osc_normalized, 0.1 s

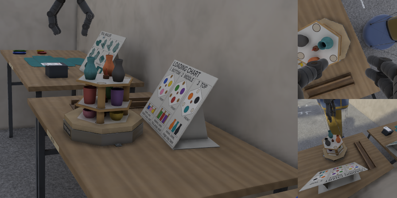R 506 -162 392, 1 0 -100, -88 47 -1, 79, tips 0 -52 176, 15 50 178, -15 50 178. Base. Camera 151 -1544 507, 44 86 -25, 90 -44 7

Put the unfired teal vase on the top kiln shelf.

[-0.006, 0.006, 0.004, 0.000, 0.000, 0.000, -0.05, 0.000, 0.000, 0.000, 0.000, 0.000, 0.000, 0.000, 0.000, 0.000, 0.000, 0.000, 0.000]
